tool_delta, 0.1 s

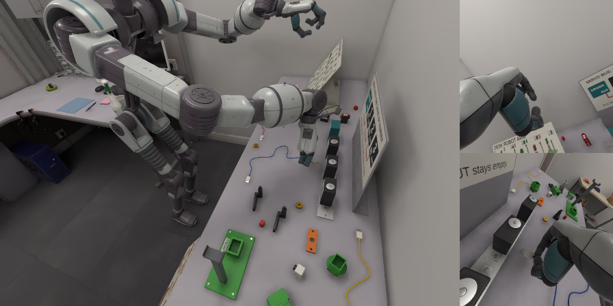R 252 677 656, 6 99 11, -39 13 -91, 0, tips 24 47 133, 28 66 135, 9 54 85. L 340 292 1058, 56 82 -14, -79 58 20, 7, tips 24 -38 133, 27 -78 135, 8 -54 93. Base. Camera 1483, -7 67 74, 99 11 0

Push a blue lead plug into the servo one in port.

R502499500500501500501t500503499i500498499m500500500 L500500500t500500500i500500500m500500501 B500500500
